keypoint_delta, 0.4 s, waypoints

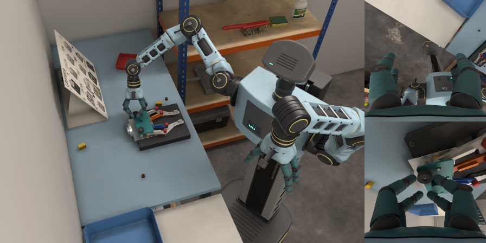R -186 1278 1132, 2 91 -42, 100 0 5, 31, tips 19 -24 130, 19 23 130, -19 11 127, -19 -12 127. L 259 843 555, 0 100 0, -74 0 67, 112, tips 19 66 131, 19 -66 131, -19 -66 131, -19 66 131. Base. Camera 1375, 2 76 65, 100 -2 0

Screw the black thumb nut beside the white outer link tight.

R469500477621500521554500602t500503501i500496501m500506504r500494504 L500500500500500500500500500 B500500500
